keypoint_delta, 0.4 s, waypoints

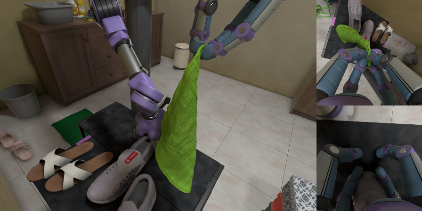R 10 541 488, 11 96 25, 17 23 -96, 50, tips 0 -34 179, 34 0 179, 1 35 179, -33 -3 178. L 82 88 303, -47 87 -13, -73 -46 -50, 0, tips 0 6 180, 15 -5 179, 4 -13 181, -10 -3 181. Camera 572, 3 60 80, 100 -5 0

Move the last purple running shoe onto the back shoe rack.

R482496476477516470474500466i500500500m497500500r498505501 L499499499502500501502500502t500472481i463505473m496541469r541503467
